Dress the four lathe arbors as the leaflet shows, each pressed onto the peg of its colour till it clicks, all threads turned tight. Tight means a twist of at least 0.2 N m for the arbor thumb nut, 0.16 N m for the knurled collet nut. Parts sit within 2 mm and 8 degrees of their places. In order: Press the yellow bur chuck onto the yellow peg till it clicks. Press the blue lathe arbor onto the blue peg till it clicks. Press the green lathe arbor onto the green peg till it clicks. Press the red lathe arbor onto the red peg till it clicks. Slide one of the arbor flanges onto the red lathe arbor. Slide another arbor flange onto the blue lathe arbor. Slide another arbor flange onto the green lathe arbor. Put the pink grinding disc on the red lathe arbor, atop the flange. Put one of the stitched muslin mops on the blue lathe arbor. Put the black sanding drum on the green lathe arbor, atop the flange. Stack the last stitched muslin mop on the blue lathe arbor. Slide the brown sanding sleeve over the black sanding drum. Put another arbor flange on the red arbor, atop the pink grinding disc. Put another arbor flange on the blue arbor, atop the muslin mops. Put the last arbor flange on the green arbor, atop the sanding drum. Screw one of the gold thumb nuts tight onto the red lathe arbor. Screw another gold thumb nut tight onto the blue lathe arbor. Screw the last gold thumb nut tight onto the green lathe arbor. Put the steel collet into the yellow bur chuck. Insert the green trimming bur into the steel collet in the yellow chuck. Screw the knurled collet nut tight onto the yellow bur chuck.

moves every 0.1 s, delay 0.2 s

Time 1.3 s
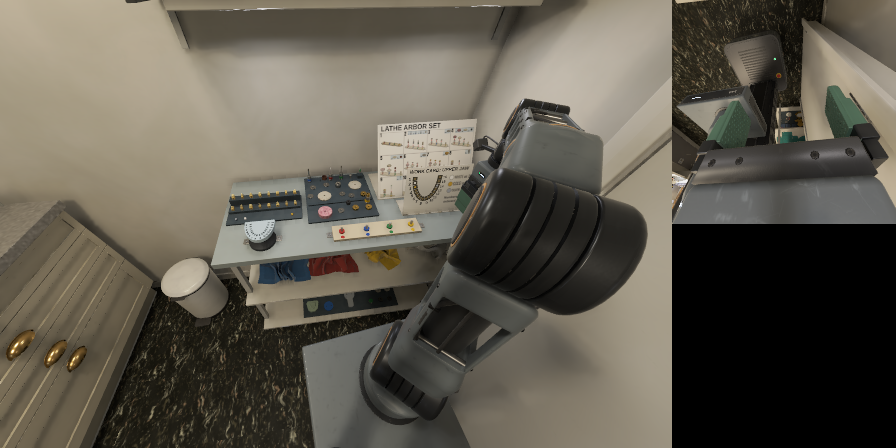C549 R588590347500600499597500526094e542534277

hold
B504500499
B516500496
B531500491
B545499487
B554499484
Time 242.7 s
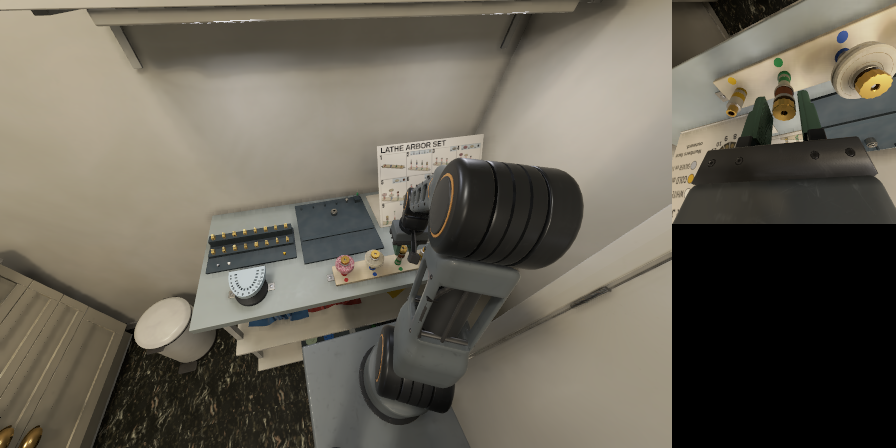C549 R553640348501600499401501486033e540535286

R500500500500443500500
R500500500500444500500
R500499500500443500500
R500499500500443500500
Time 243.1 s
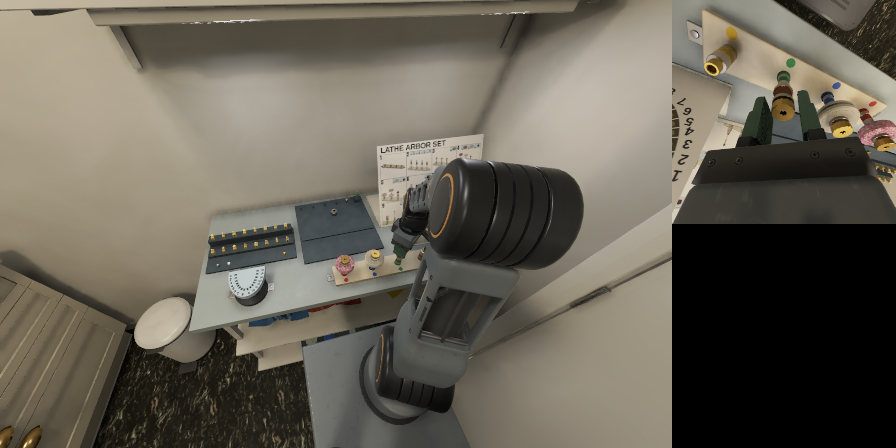C549 R553640348501600500444500417033e540535286

R500500500500443500500
R500500500500444500500
R500500500499444500500
R500500500499444500500
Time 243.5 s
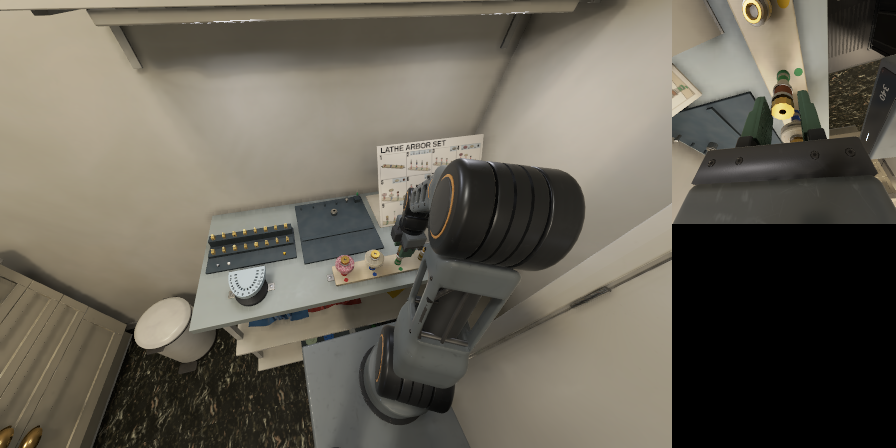C549 R553640348501600500524500403033e540535286

R500500500500443500500
R500500500500443500500
R500500500500443500500
R500500501500444500500
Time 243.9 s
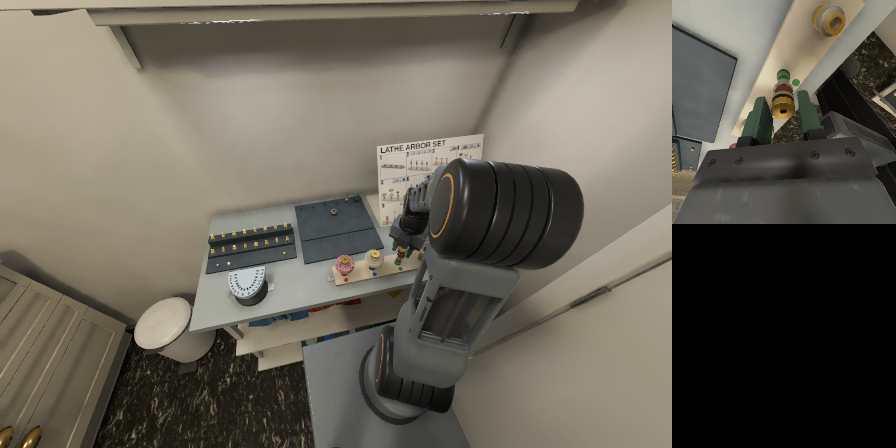C549 R553640348500600500583499444033e540535286

R500500500500444500500
R500499500500444500500
R500499500500443500500
R500500500500443500500
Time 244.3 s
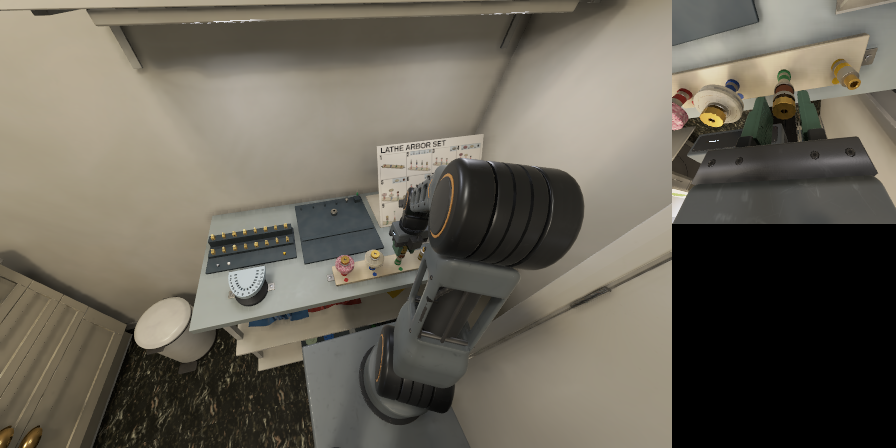C549 R553640349500600500594500533033e540535286

R500500500500443500500
R500500500500443500500
R500500500500443500500
R500500500500443500500
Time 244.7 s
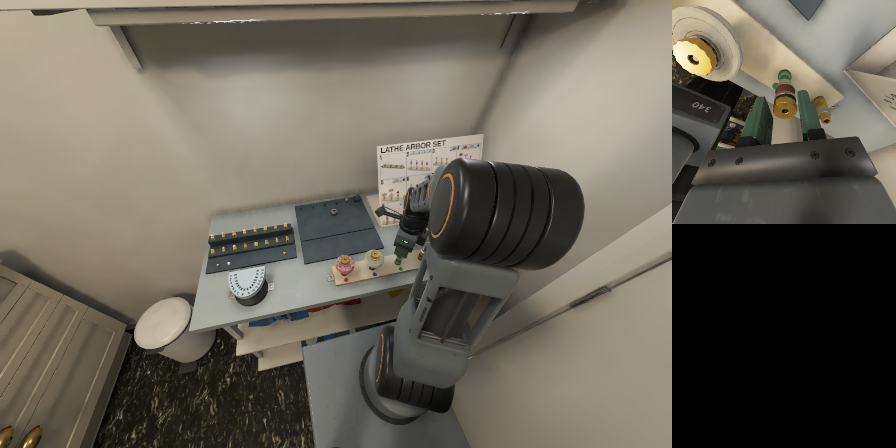C549 R553640348500600500538500592033e540535286

R500500500500444500500
R500500500501444500500
R500500500501443500500
R500499500500447500500
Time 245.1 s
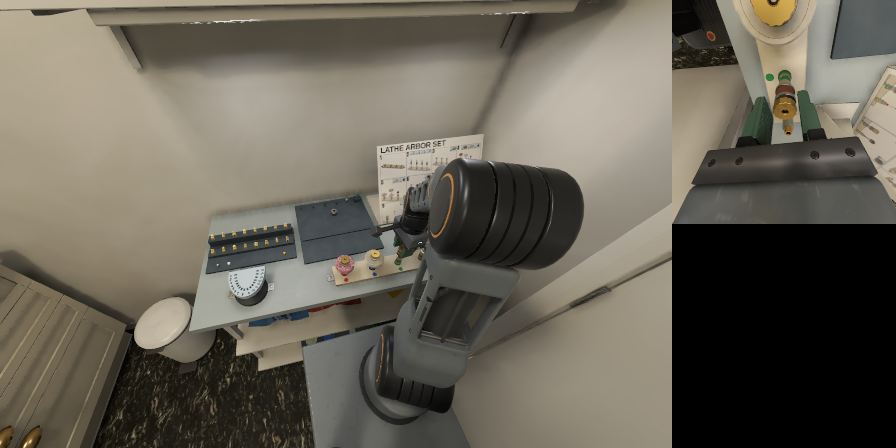C549 R553640348500600499457501590033e540535286

R500499500500467500500
R500500500500487500500
hold
R500500500500500500466
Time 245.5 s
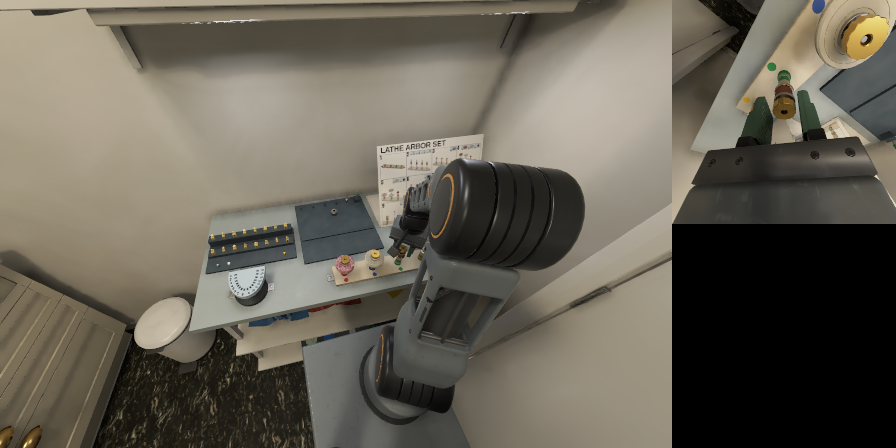C549 R553639348500600500410500544033e540535285

hold
hold
hold
R500500500500504500500
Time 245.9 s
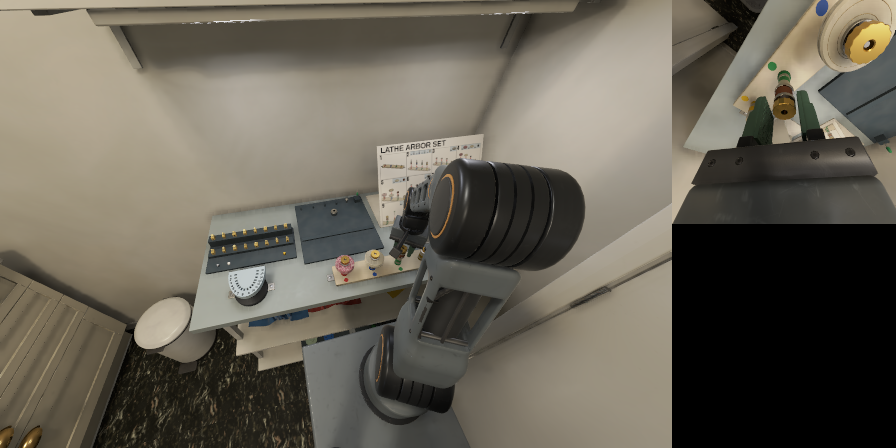C549 R553639348500600500408500539027e540535285

R500500500500524500500
R500500500500545500500
R501500500500555500500
R501500500500556500500
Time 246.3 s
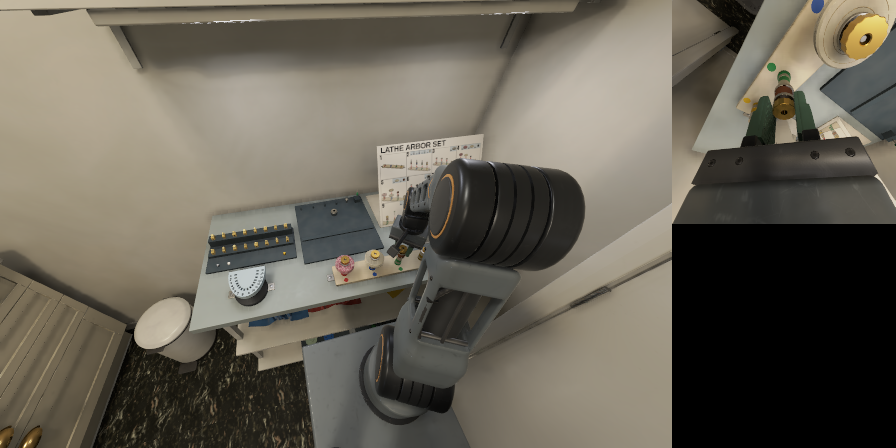C549 R553639348500600500414500552026e540535285

R501500500500556500500
R501500499500557500500
R501500499500557500500
R501500499500557500500
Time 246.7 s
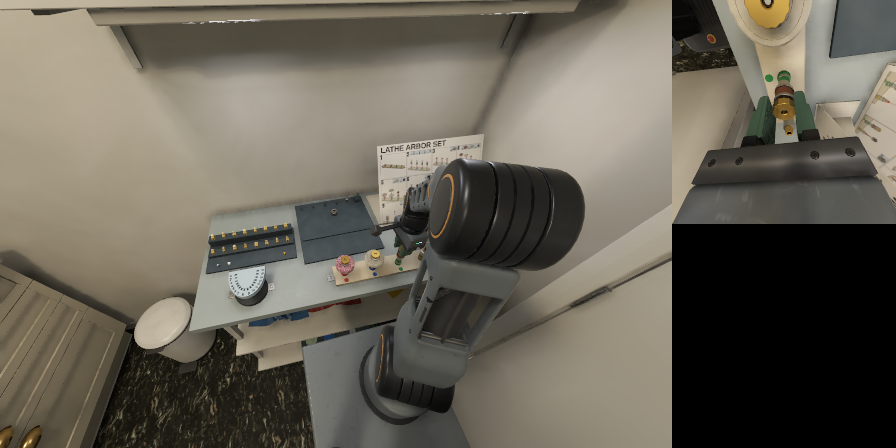C549 R553639349500600500469500595026e540535285

R501500499500557500500
R501500498500556500500
R501500498500556500500
R501500498499557500500
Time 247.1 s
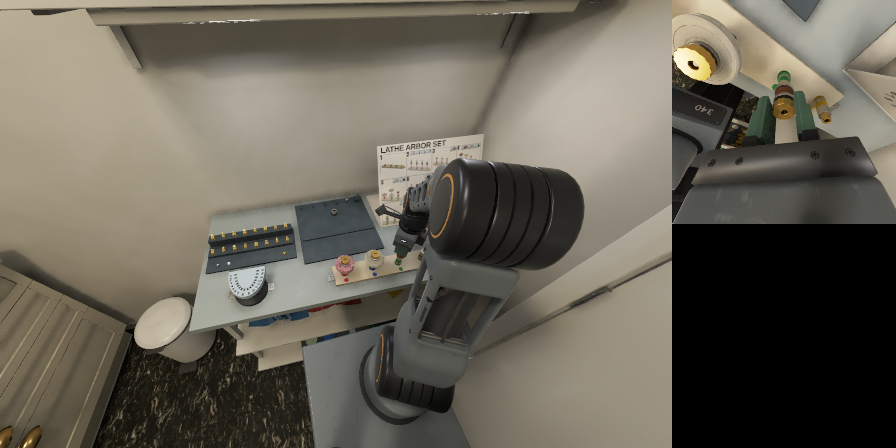C549 R553639349500600500559500581026e540535285

R501501498499557500500
R500501497500557500500
R500501497500557500500
R500501497499556501500
